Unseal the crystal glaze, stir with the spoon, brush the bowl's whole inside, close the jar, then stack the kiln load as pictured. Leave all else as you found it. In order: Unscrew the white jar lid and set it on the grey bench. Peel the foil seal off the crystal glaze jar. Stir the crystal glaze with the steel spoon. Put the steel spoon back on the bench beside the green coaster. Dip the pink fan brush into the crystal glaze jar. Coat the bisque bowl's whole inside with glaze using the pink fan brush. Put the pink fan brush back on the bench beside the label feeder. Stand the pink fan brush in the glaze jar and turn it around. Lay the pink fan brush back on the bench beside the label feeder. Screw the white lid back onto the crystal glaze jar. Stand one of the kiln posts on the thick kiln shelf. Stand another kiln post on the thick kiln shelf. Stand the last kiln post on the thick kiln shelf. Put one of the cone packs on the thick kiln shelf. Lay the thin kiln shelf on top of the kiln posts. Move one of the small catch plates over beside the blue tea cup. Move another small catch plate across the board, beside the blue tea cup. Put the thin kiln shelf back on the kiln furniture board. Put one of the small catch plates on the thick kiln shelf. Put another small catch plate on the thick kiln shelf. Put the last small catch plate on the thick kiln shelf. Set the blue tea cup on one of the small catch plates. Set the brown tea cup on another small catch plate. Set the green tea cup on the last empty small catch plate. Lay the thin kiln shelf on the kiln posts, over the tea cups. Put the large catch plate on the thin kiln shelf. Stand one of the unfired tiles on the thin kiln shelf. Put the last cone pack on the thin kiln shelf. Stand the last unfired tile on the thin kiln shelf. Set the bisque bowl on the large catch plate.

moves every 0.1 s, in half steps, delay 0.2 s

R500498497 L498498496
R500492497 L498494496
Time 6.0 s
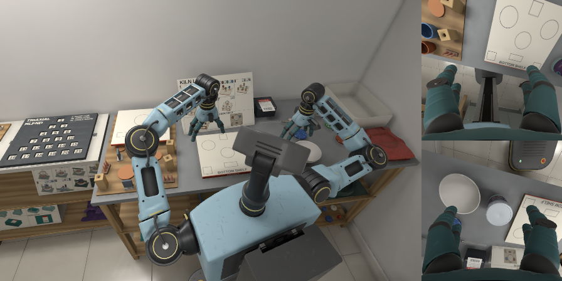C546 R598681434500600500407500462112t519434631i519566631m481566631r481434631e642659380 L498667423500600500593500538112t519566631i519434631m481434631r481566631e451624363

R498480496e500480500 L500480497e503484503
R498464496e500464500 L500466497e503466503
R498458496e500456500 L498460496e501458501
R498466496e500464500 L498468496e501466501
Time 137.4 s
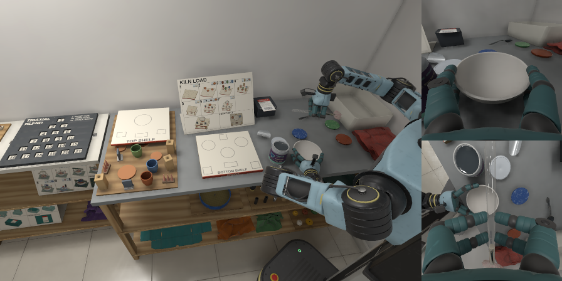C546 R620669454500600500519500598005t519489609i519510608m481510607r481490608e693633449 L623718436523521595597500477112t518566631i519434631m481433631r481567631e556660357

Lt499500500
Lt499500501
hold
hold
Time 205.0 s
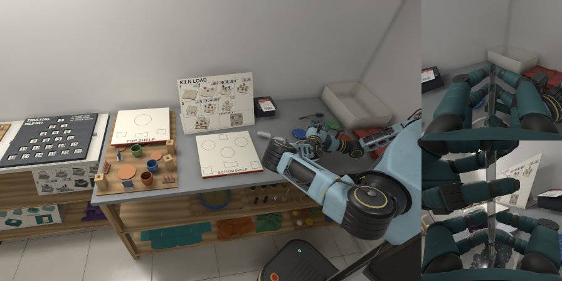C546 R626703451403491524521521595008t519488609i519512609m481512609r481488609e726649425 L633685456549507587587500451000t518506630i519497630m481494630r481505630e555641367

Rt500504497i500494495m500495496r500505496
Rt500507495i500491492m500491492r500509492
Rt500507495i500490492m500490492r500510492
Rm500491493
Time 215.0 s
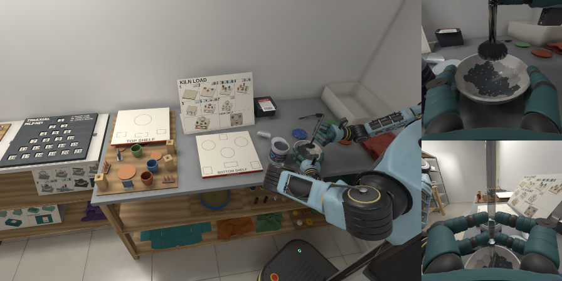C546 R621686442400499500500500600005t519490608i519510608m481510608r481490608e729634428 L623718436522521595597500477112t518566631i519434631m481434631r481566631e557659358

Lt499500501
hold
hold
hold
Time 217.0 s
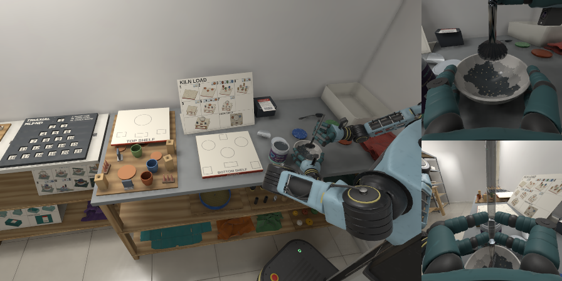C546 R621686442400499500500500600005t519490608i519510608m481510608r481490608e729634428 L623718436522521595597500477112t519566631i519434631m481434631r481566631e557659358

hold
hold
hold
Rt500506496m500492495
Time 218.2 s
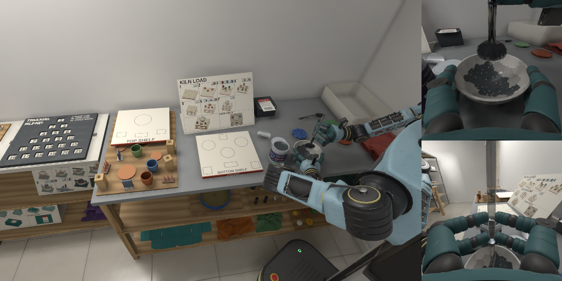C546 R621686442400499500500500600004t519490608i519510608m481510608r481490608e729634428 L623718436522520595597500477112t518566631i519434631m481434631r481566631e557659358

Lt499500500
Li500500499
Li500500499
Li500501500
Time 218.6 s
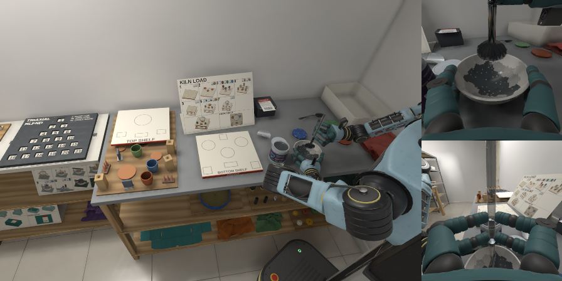C546 R621686442400499500500500600004t519490608i519510608m481510608r481490608e729634428 L623718436522520595597500477112t519566632i519434631m481434631r481566631e557659358

Lt499500499i500500501
Li500500501
hold
hold
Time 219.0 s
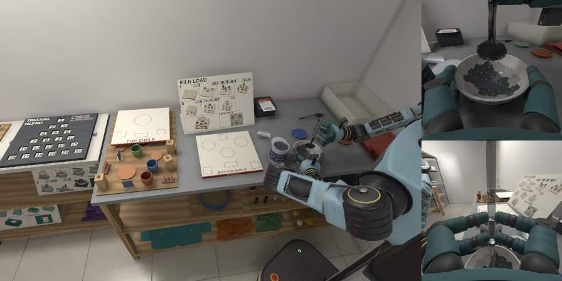C546 R621686442400499500500500600004t519490608i519510608m481510608r481490608e729634428 L623718436522520595597500477112t519566631i519434631m481434631r481566631e557659358

hold
hold
Li500501500
hold
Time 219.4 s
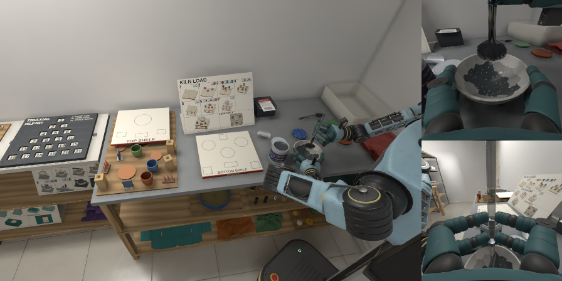C546 R621686442400499500500500600004t519490608i519510608m481510608r481490608e729634428 L623718436522520595597500477112t519566631i519434631m481434631r481566631e557659358

hold
Lt499501500
hold
hold
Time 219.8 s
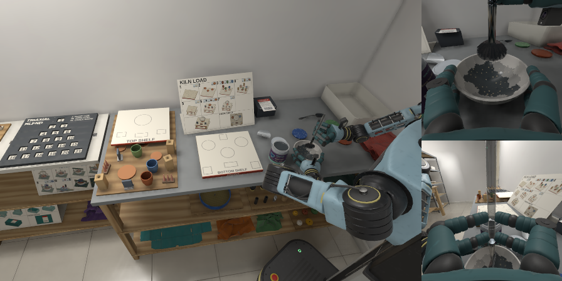C546 R621686442400499500500500600004t519490608i519510608m481510608r481490608e729634428 L623718436522521595597500477112t519566631i519434631m481434631r481566631e557659358

hold
Lt499500500
hold
hold
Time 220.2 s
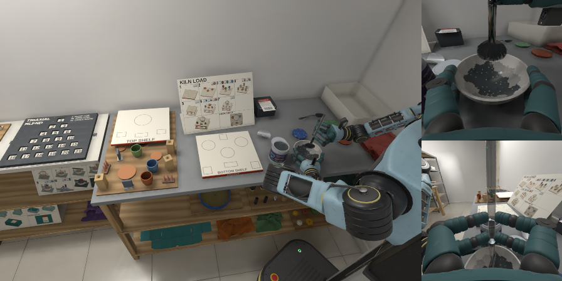C546 R621686442400499500500500600004t519490608i519510608m481510608r481490608e729634428 L623718436522520595597500477112t519566631i519434631m481434631r481566631e557659358

hold
hold
hold
Li500501501
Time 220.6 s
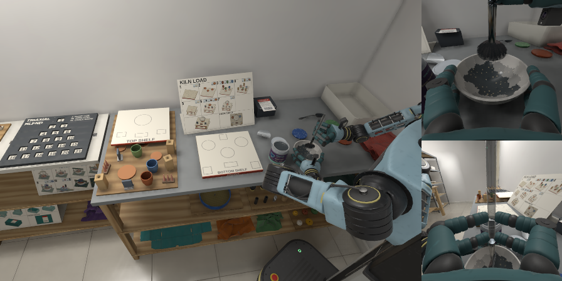C546 R621686442400499500500500600004t519490608i519510608m481510608r481490608e729634428 L623718436522520595597500477112t519566631i519434631m481434631r481566631e557659358

hold
hold
hold
hold
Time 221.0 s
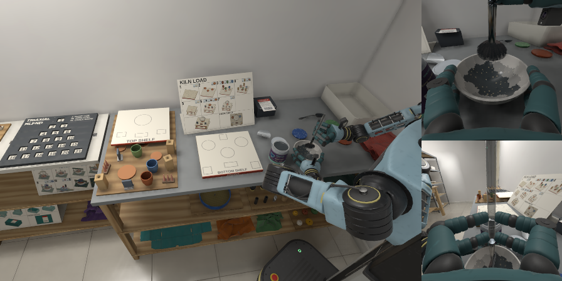C546 R621686442400499500500500600004t519490608i519510608m481510608r481490608e729634428 L623718436522520595597500477112t519566631i519434631m481434631r481566631e557659358

hold
Lt499500501
hold
hold
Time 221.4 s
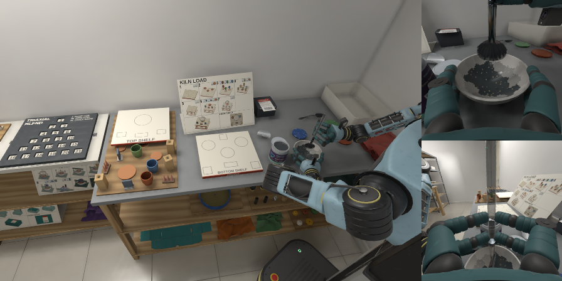C546 R621686442400499500500500600004t519490608i519510608m481510608r481490608e729634428 L623718436522520595597500477112t519566631i519434631m481434631r481566631e557659358

Lt499499500
Li500501500
Lt499500499
Lt499500499
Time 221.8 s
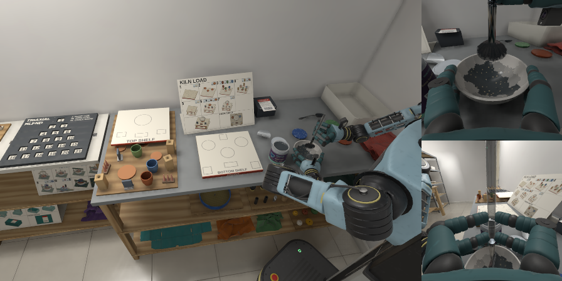C546 R621686442400499500500500600004t519490608i519510608m481510608r481490608e729634428 L623718436522520595597500477112t519566632i519434631m481434631r481566631e557659358

hold
hold
hold
hold
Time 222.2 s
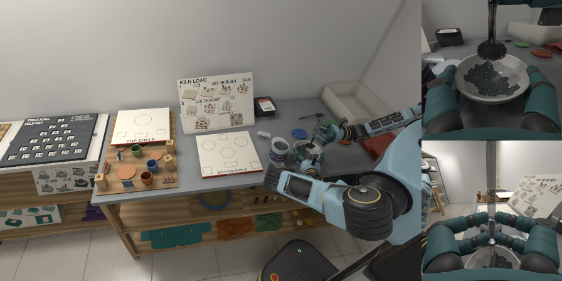C546 R621686442400499500500500600004t519490608i519510608m481510608r481490608e729634428 L623718436522520595597500477112t519566631i519434631m481434631r481566631e557659358

hold
hold
hold
hold
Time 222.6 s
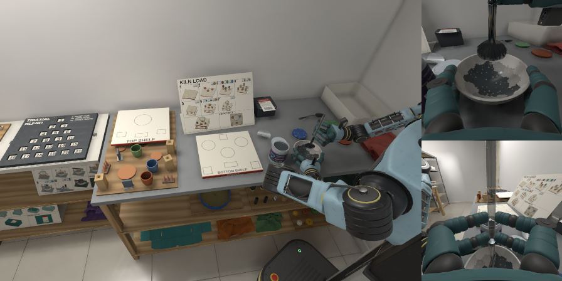C546 R621686442400499500500500600004t519490608i519510608m481510608r481490608e729634428 L623718436522521595597500477112t519566631i519434631m481434631r481566631e557659358

hold
hold
hold
Lt499500501
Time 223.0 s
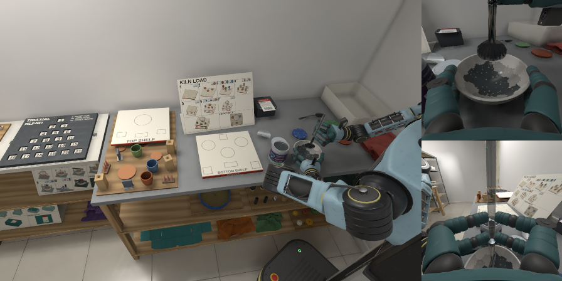C546 R621686442400499500500500600004t519490608i519510608m481510608r481490608e729634428 L623718436522521595597500477112t519566631i519434631m481434631r481566631e557659358

hold
Li500500499
Lt499500500
hold
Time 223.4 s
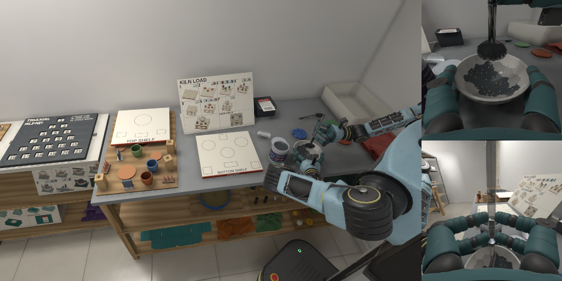C546 R621686442400499500500500600004t519490608i519510608m481510608r481490608e729634428 L623718436522520595597500477112t519566631i519434631m481434631r481566631e557659358

hold
Li500500501
hold
hold
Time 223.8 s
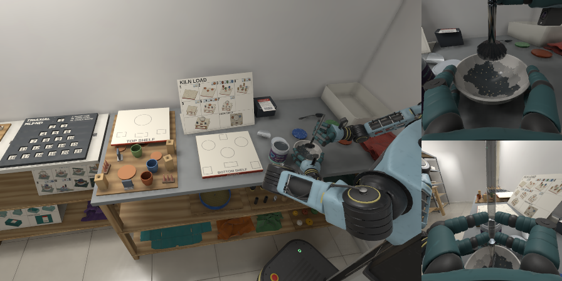C546 R621686443400499500500500600004t519490608i519510608m481510608r481490608e729634428 L623718436522521595597500477112t519566631i519434630m481434631r481566631e557659358

Li500501501
hold
hold
hold
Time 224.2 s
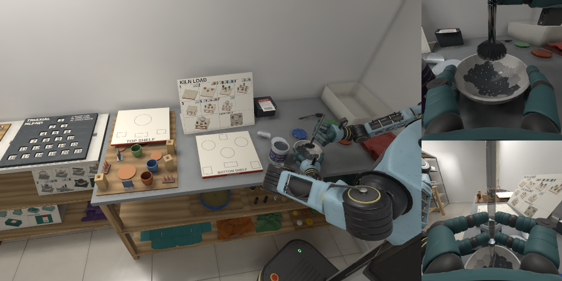C546 R621686442400499500500500600004t519490608i519510608m481510608r481490608e729634428 L623718436522520595597500477112t519566631i519434631m481434631r481566631e557659358

Lt499500499
hold
Li500501500
Lt499501500
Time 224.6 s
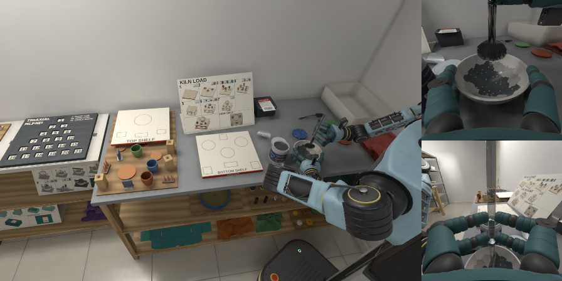C546 R621686442400499500500500600004t519490608i519510608m481510608r481490608e729634428 L623718436522520595597500477112t519566631i519434631m481434631r481566631e557659358

hold
hold
hold
hold
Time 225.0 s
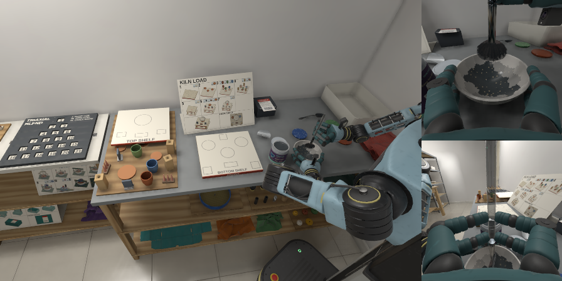C546 R621686442400499500500500600004t519490608i519510608m481510608r481490608e729634428 L623718436522520595597500477112t519566631i519434631m481434631r481566631e557659358

hold
hold
hold
Rt500506496m500491494r500508495 Lt499500500
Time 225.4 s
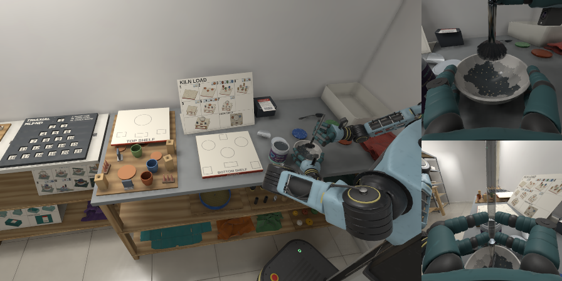C546 R621686442400499500500500600004t519490608i519510608m481510608r481490608e729634428 L623718436522520595597500477112t519566631i519434631m481434631r481566631e557659358

hold
hold
hold
hold
